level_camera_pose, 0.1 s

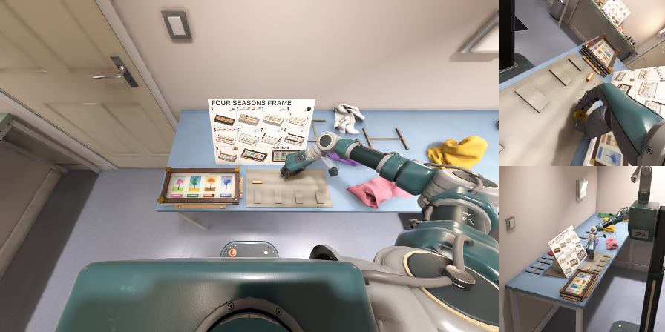R 186 679 317, 0 100 1, -98 0 -18, 17, tips 15 31 124, 23 61 125, 6 63 126, -10 43 56, -22 42 51. Base. Head 0 62. Camera 1494, 0 88 47, 100 0 0
R546670329500600501402500482017t500500500i500500500m500500500r500500500l500500500 B500500500 E500500

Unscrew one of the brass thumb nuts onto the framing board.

R546674329500600501402500482002t500507498i499497499m500495498r500500501l501499501
